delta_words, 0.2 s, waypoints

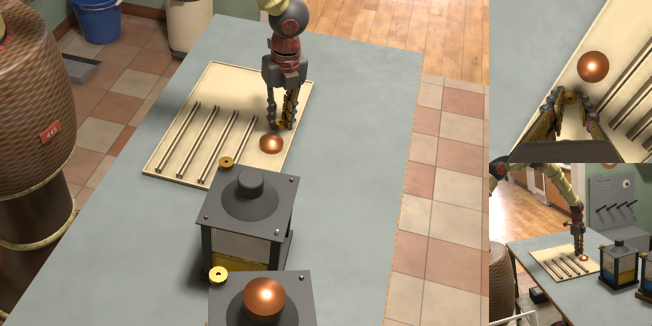R 103 851 957, 1 100 0, -95 1 -31, 23. Base. Camera 881, 2 72 69, 100 -2 0

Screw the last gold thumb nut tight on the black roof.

R up 30 ccw 4 close 23 B500500500
